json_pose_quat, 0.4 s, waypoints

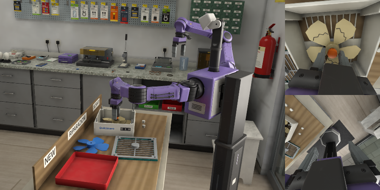R 407 -119 450, 0 0 -100, 0 -100 0, 94. L 506 379 93, 0 0 -100, 44 -90 0, 41. Base. Camera -708 1564 787, 62 -73 -31, -75 -66 5
{"right": {"position": [0.407, -0.119, 0.450], "rotation": [0.000, 1.000, 0.000, 0.000], "gripper": 0.094}, "left": {"position": [0.506, 0.379, 0.093], "rotation": [0.000, -0.974, -0.226, -0.002], "gripper": 0.041}, "base": [0.000, 0.000, 0.000]}

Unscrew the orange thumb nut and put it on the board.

{"left": {"position": [0.507, 0.379, 0.093], "rotation": [0.000, -0.972, 0.236, 0.000]}}
